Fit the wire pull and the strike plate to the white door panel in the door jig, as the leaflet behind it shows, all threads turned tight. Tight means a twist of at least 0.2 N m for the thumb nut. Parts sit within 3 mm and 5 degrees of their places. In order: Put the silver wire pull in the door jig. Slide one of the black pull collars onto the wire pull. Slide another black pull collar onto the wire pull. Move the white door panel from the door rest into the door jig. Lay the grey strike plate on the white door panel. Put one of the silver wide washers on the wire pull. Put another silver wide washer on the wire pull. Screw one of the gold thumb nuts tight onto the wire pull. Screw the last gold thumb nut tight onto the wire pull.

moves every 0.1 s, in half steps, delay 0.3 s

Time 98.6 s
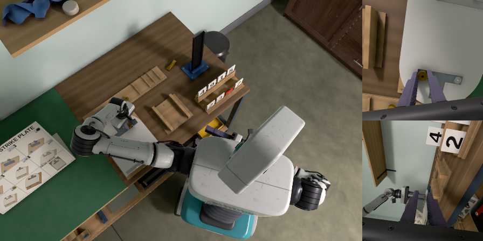C570 R526817360411499546500600501022e646802287 L427827367500600500431500427025e417708312

L500500500500520500500
L500500500500504500500
hold
hold
L500500500500500500510
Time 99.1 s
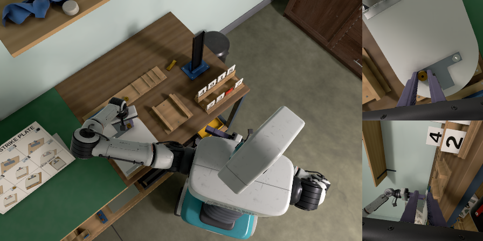C570 R526817360411499546500600501022e646802287 L427827367500600500406500465025e416710311

L500500500500500500508
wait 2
L500500500500492500500
L500500500500456500500
L500500500500418500500
L500500500500400500500
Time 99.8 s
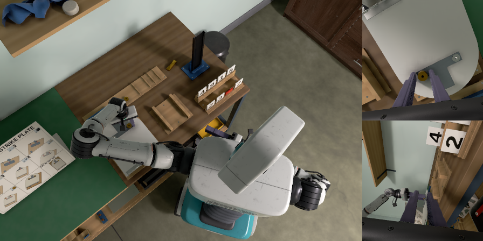C570 R526817360411499546500600501022e646802287 L427827367500600500406500466034e416710311

L500500500500398500500
L500500500500398500500
L500500500500398500500
L500500500500398500500
L500500500500398500500
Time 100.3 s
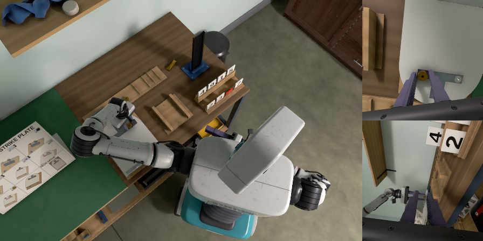C570 R526817360411499546500600501022e646802287 L427827367500600500461500408033e417708313

L500500500500398500500
L500500500500398500500
L500500500500398500500
L500500500502398500500
L500500500502398500500e504492504
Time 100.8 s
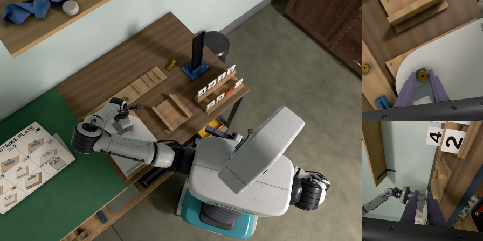C570 R526817360411499546500600501022e646802287 L427827367500600500555500416033e419706315

L502500500500398500500
L500500500500398500500
L500500500500398500500
L500500500500398500500
L498500500500398500500
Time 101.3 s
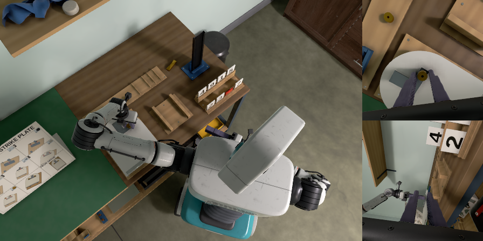C570 R526817360411499546500600501022e646802287 L427827367500600500599500489033e420704317

L500500500500398500500
L500500500500398500500
L500500500500398500500
L500500500500398500500
L502500500500398500500
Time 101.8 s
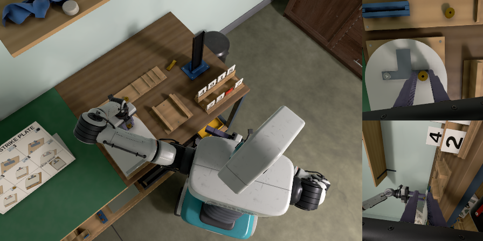C570 R526817360411499546500600501022e646802287 L427827367500600500556500583033e423699322

L500500500500398500500
L500500500500398500500
L500498500500398500500
L500500500500398500500
L500500502500406500500
